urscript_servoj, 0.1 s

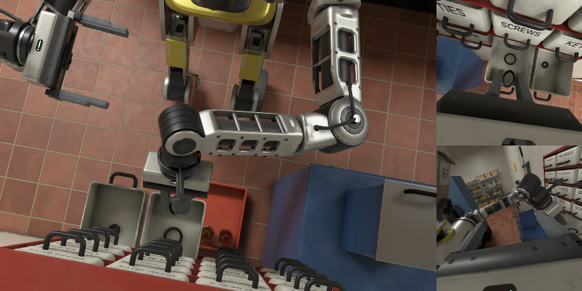R joints 47 31 6 123 -65 82 -5, 333 -120 555, 6 100 -7, 99 -7 -7, 110. L joints 93 13 -69 90 -119 102 69, 529 11 404, 53 0 -85, 0 -100 0, 26. Torso joints 418. Camera 530 82 1206, -16 -2 -99, -18 98 1
servoj([0.8288, 0.5355, 0.1095, 2.1520, -1.1371, 1.4258, -0.0947]) # right
rq_move(0) # right
servoj([1.6275, 0.2231, -1.2112, 1.5641, -2.0731, 1.7757, 1.2033]) # left
rq_move(194) # left
set_torso([0.418])

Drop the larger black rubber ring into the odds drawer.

servoj([1.5986, 0.2252, -1.2327, 1.5548, -2.0990, 1.7403, 1.1991]) # left
rq_move(195) # left
